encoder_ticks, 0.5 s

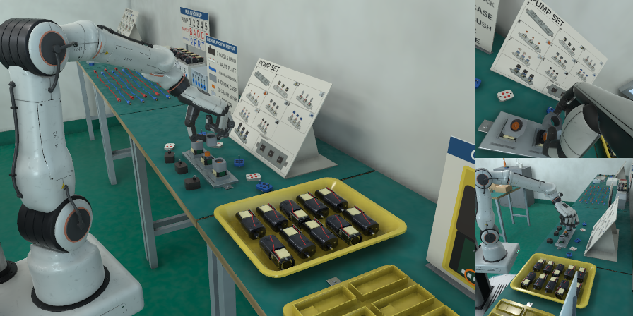R joints -26 0 112 -58 62 59, 581 134 81, 1 -3 -100, 87 -50 3, 13, tips 24 42 154, 25 89 156, 9 64 89, -15 61 80, -31 59 72. Torso joints 308. Base. Camera -145 -846 585, 59 69 -42, 76 -65 -2
1755,2045,3319,1393,2752,2722,13,24,42,154,25,89,156,9,64,89,-15,61,80,-31,59,72,308,0,0,2048

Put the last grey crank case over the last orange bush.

1790,1972,3403,1485,2606,2580,0,25,52,151,27,79,152,9,63,89,-15,61,79,-31,59,72,308,0,0,2048
